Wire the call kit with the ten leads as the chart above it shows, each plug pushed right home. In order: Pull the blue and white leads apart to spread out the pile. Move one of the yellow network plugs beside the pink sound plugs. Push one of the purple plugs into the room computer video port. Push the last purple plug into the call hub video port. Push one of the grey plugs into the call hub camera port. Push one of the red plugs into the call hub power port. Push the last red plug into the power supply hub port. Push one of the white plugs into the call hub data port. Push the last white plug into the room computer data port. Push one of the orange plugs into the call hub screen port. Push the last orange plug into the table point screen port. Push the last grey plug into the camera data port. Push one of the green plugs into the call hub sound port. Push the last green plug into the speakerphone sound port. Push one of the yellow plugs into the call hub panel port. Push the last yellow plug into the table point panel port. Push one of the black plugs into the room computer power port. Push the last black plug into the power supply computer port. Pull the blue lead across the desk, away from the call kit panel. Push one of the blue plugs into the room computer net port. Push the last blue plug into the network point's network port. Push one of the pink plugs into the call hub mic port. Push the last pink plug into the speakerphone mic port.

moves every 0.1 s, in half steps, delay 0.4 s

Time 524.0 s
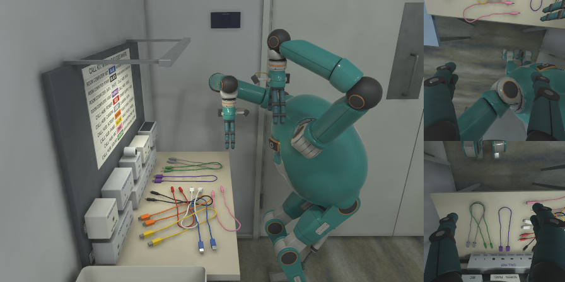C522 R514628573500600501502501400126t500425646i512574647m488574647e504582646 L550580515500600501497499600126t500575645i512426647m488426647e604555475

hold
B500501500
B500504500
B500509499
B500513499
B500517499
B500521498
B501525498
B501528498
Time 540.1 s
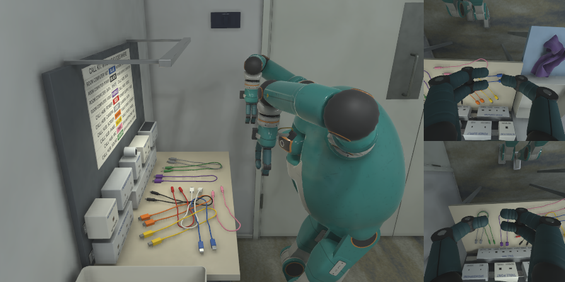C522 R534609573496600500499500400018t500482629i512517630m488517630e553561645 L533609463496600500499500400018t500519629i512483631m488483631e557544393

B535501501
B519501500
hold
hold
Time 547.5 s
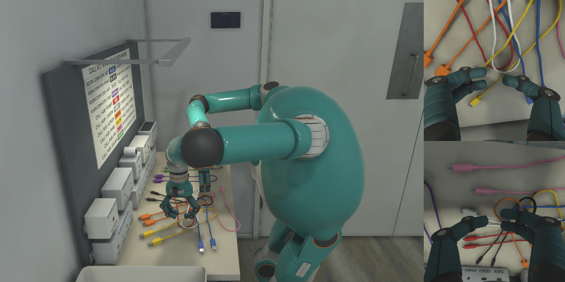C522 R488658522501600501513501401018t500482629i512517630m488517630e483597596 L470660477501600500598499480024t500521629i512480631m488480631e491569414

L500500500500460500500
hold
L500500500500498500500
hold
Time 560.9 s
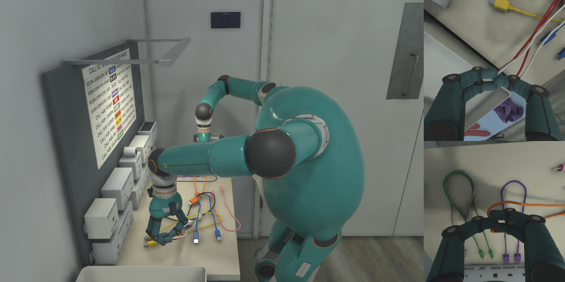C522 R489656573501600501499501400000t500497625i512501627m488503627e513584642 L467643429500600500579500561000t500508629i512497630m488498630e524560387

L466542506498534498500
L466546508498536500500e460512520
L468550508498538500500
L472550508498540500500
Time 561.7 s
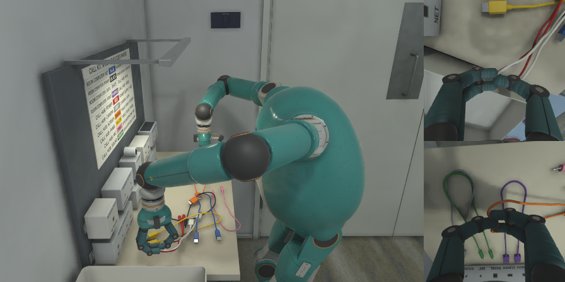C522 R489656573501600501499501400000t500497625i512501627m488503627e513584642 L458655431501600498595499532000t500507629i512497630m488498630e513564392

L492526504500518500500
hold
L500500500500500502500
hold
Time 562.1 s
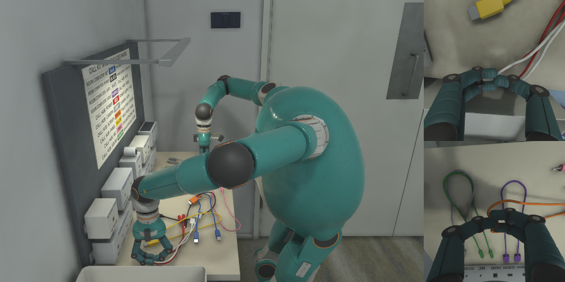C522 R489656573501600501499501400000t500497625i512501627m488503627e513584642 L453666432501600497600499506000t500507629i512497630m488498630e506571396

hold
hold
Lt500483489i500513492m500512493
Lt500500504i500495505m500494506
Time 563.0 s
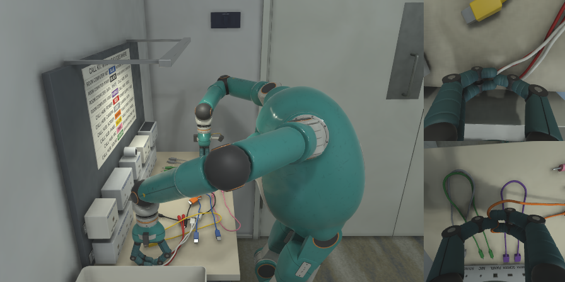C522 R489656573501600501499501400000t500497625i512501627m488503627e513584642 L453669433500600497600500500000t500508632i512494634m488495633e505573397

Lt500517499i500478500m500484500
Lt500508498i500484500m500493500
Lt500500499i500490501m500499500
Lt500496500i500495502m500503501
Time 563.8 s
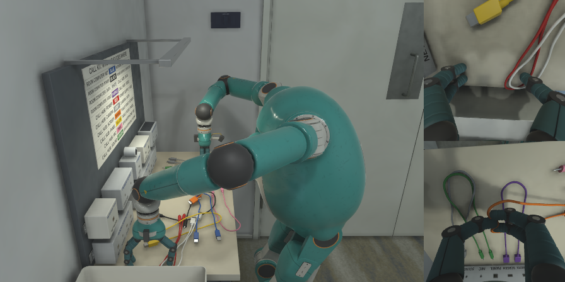C522 R489656573501600501499501400000t500497625i512501627m488503627e513584642 L453666433498600497600502500092t500553641i512445644m488444645e505572397

L506520496t500476488m500521498
L512504496t500515498i500502499m500499499
L512482496t500527507i500494500m500490499
L504470498i500491500m500489500
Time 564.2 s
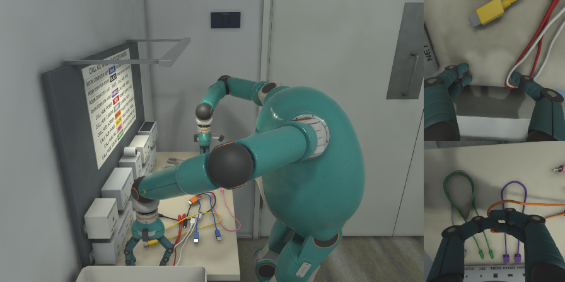C522 R489656574501600501499501400000t500497625i512501627m488503627e513584642 L451666433498600498600502500061t500531642i512451646m488455646e505571397

L500476502i500496500
Lm500499500
L500502500
hold
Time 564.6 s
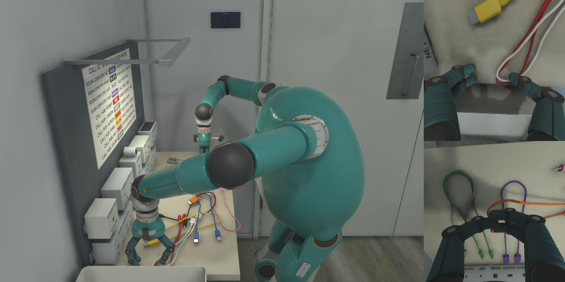C522 R489656573501600501499501400000t500497625i512501627m488503627e513585642 L453664433499600497600501500062t500538642i512459645m488460645e506571396

R500500500 L502494502t500497496i500505493m500505493
L506468512t500491491i500512485m500512485
L512444528t500488486i500512487m500511487
L522444554t500490490i500511493m500510493
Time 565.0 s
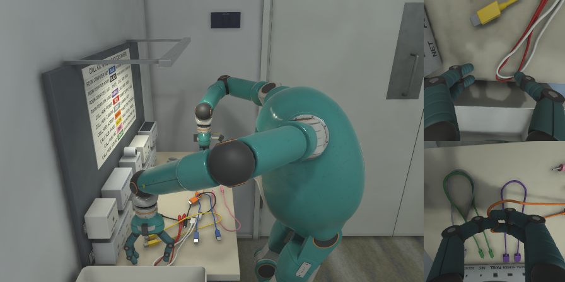C522 R489655573501600501499501400000t500497625i512501627m488503627e513584642 L453662433500600497600500500070t500544644i512457645m488457645e506570396

L535458576502500500500t500494494i500510498m500510498
L541476590i500512499m500512499
L543490594t500498499i500506499m500506499e470488530
L543498596t500495501i500505500m500505500e462490538
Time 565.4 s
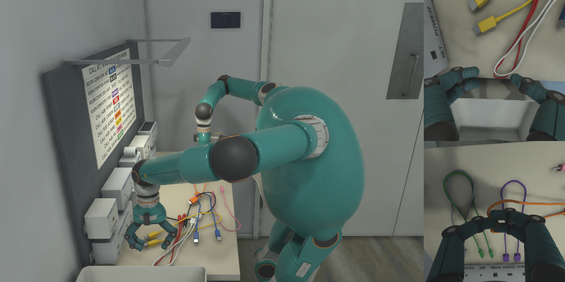C522 R489655573501600501499501400000t500497625i512501627m488503627e513584642 L454654437500600497600500500046t500533633i512470632m488470632e507567396

L543500596502500500500t500494500i500503500m500503500e460496542
L545502596t500495500e458500546
L543500596t500496500e456500552
L543502594502500498500t500496500e455502562
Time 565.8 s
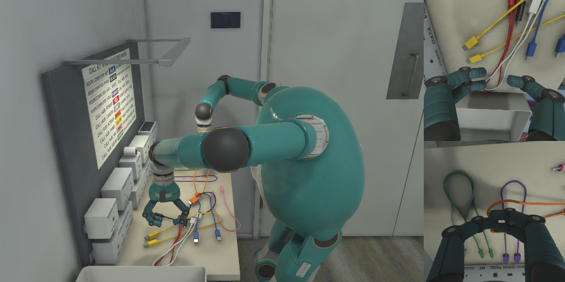C522 R489655573501600501499501400000t500497625i512501627m488503627e513584642 L463649456500600497600500500031t500528629i512480630m488480630e504564400

L543508594504500498500t500500499
L541524590t500497498i500504499m500504499
L537540580t500497500i500501500m500501500
L531546564t500496499i500502499m500502499
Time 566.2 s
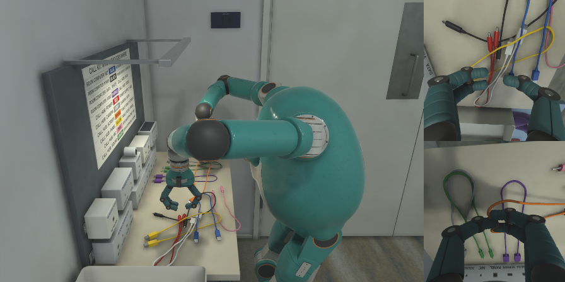C522 R489655573501600501499501400000t500497625i512501627m488503627e513584642 L472649477500600498600500500022t500522630i512483630m488483630e495563411

L522540548502500500500t500499501i500498500m500498500
L512524524
hold
L500500500
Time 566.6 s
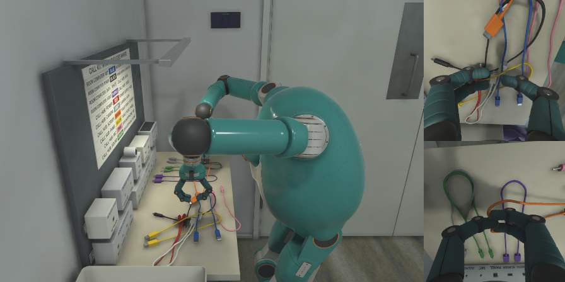C522 R489655573501600501499501400000t500497625i512501627m488503627e513584642 L480655495500600499600500500017t500519629i512485630m488485630e485567425

hold
hold
L508524506500508500500
L514548508502516500500e492526518
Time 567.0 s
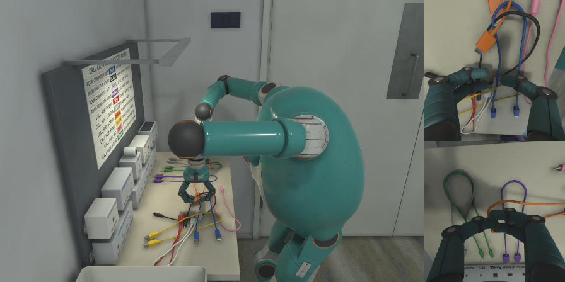C522 R489655573501600501499501400000t500497625i512501627m488503627e513584642 L483659499500600499600500501018t500518629i512483630m488483630e482571432

L512554506502512500500
L504544504
L500526502500502500500
L500510500
hold
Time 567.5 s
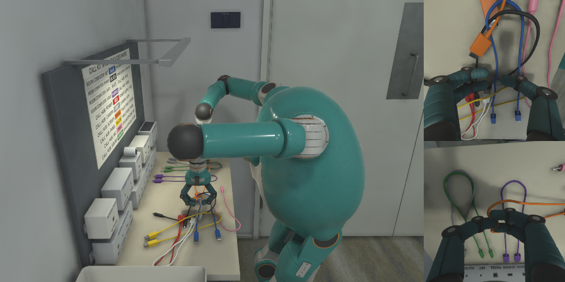C522 R489656573501600501499501400000t500497625i512501627m488503627e513584642 L484664500500600500600500495018t500518629i512483630m488483630e481574433

hold
Lt500496501i500504501m500504501
Lt500495501
Li500505500m500505500
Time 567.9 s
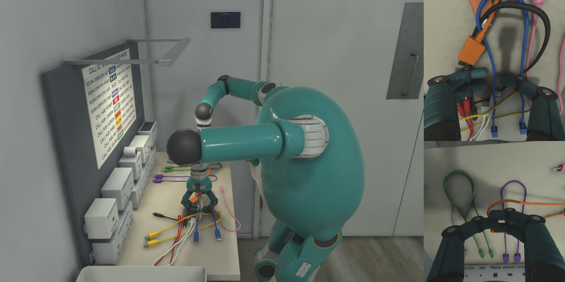C522 R489655573501600501499501400000t500497625i512501627m488503627e513584642 L485670501500600500600500492018t500518629i512483630m488483630e480578435

Lt500496500i500505500m500505500
Lt500497500i500505500m500505500
Lt500497500i500505500m500505500
Lt500497500i500505500m500505500
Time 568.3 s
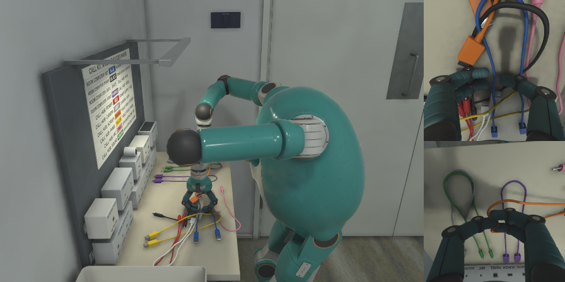C522 R489655573501600501499501400000t500497625i512501627m488503627e513584642 L485670501501600500600499492013t500516630i512485631m488485631e480578435

Lt500497500i500505500m500505500
Lt500496500i500505500m500505500
Li500505500m500505500
Lt500501500i500505500m500505500
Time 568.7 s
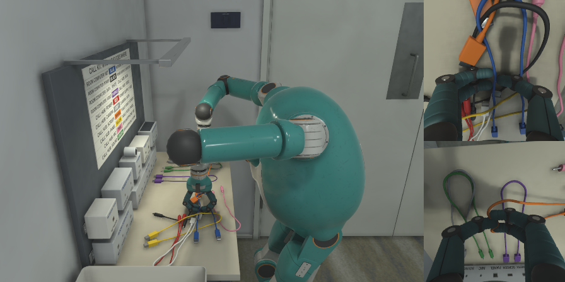C522 R489656573501600501499501400000t500497625i512501627m488503627e513584642 L484670501500600500600500492004t500511629i512491630m488491630e480578435

Lt500500499i500501500m500501500
Lt500491495i500507496m500506496
Lt500483489i500512492m500512492
Lt500479484i500517488m500516488
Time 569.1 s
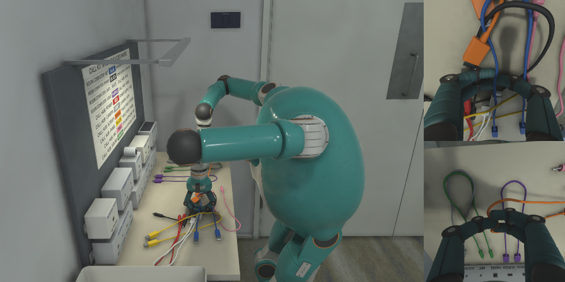C522 R489655573501600501499501400000t500497625i512501627m488503627e513584642 L484670501500600500600500492000t500509630i512494631m488495631e480578435

Lt500482486m500514490
Lt500486490m500510494
Lt500490494i500511495m500507496
Lt500493496i500508497m500505497
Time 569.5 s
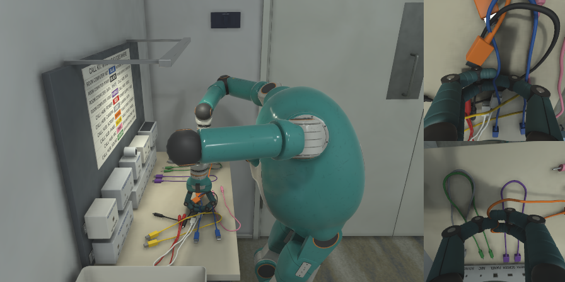C522 R489656573501600501499501400000t500497625i512501627m488503627e513584642 L484670501500600500600500492000t500507628i512496630m488498629e480578435

Lt500492495m500506496
L500496500t500491494i500508496m500507496
L500488500t500490494i500509496m500508496
L500482500t500490493m500508495
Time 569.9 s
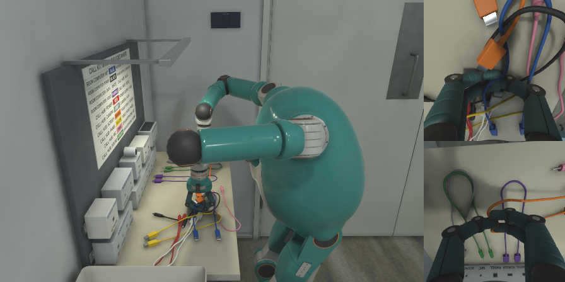C522 R489655573501600501499501400000t500497625i512501627m488503627e513584642 L485670501500600500600500492000t500501624i512502626m488503626e480578435

L500480500t500489492i500510495m500509494
L500482500t500488491i500510494
L500490500m500510494
Lt500487491i500511494
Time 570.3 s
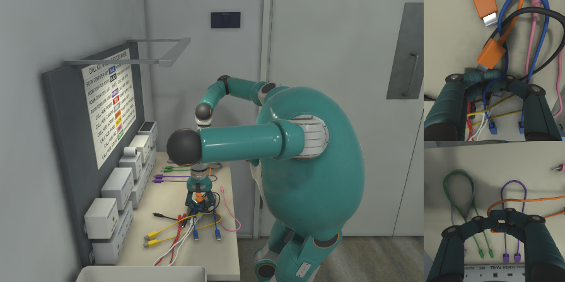C522 R489655573501600501499501400000t500497625i512501627m488503627e513584642 L485669501500600500600500492000t500501626i512502627m488503627e480577435

Lm500510493
Lt500487490i500511493m500511492
Lt500486489i500512492
Lm500512492
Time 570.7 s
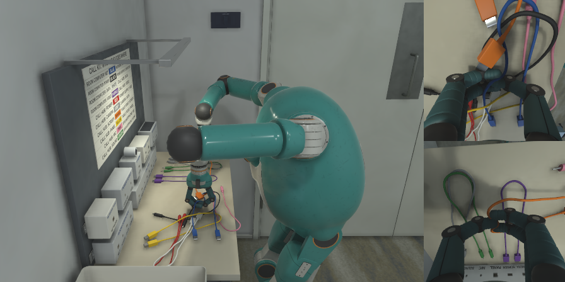C522 R489655573501600501499501400000t500497625i512501627m488503627e513584642 L485666501500600500600500492000t500501626i512503627m488503627e481575434

hold
Lt500486488m500512491
R500500508
R500502524 Li500512492
R498504538 Lt500486489
R498506544
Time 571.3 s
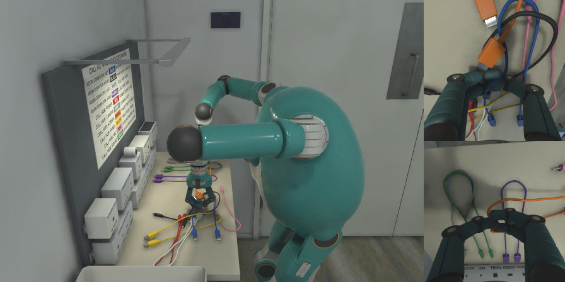C522 R489655573501600501499501400000t500497625i512501627m488503627e513584642 L485666501500600500600500492000t500500626i512503627m488504628e481575434

R498506546
R498504548
R498504548
R496504546 Lm500511492
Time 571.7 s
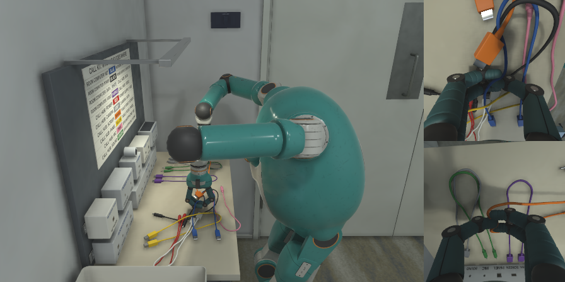C522 R489656578501600501499501400000t500497625i512501627m488503627e517583645 L485666501500600500600500492000t500500626i512503627m488504627e481575434

R496506544
R498504542
R498502534
R498500518
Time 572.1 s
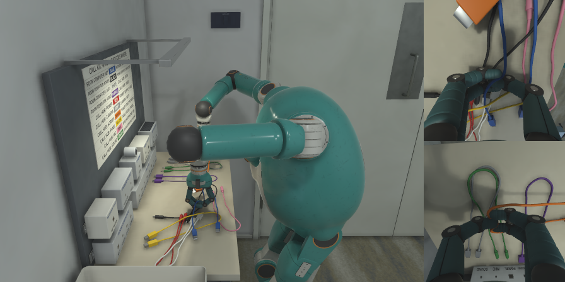C522 R488657588501600501499501400000t500497625i512501627m488503627e525579649 L485666501500600500600500492000t500499626i512503627m488504627e481575434

R500500504
hold
hold
R500500500
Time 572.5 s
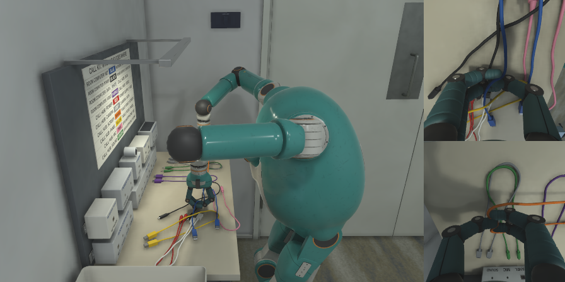C522 R488658596501600501499501400000t500497625i512501627m488503627e531576651 L485666501500600500600500492000t500499626i512503627m488505627e481575434

hold
hold
R498502518
R498502538
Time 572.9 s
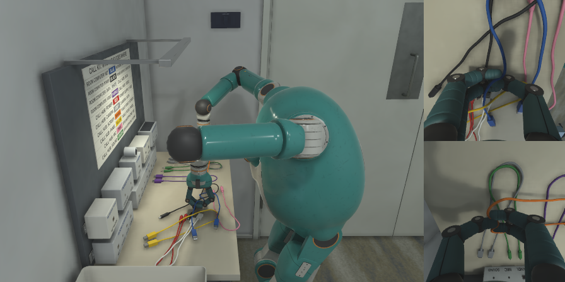C522 R488658597501600501499501400000t500497625i512500627m488503627e532575651 L485666501500600500600500492000t500499626i512503627m488505627e481575434

R498502550
R498502550
R498502550
R498502550
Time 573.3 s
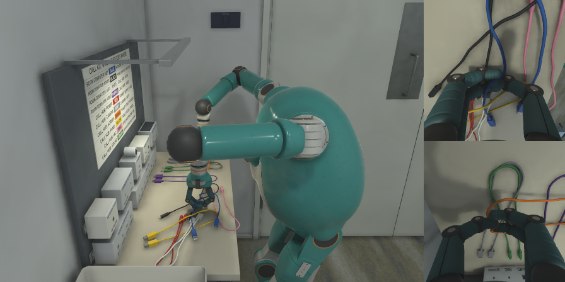C522 R488658598501600501499501400000t500497625i512500627m488503627e533575652 L485666501500600500600500492000t500499626i512503627m488505627e481575434

R496502550
R496502550
R496502550
R498502550
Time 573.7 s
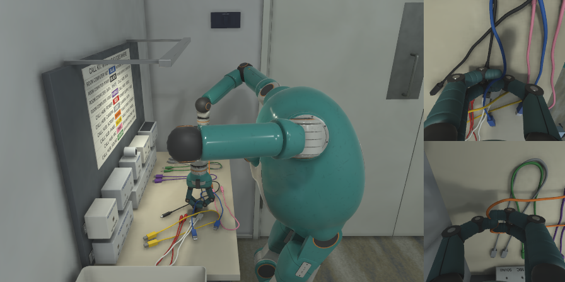C522 R487658609501600500499500400000t500497625i512500627m488503627e539571653 L485666501500600500600500492000t500499626i512503627m488505627e481575434

R498502548
R498500544
R498500526
hold
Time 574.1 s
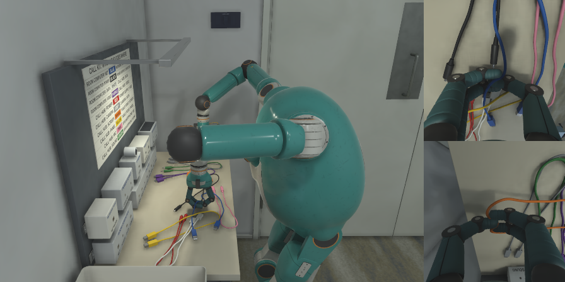C522 R487659620501600500499500400000t500497625i512500627m488503627e544568654 L485666501500600500600500492000t500499626i512503627m488505627e481575434

hold
hold
hold
R500518494 L510490514
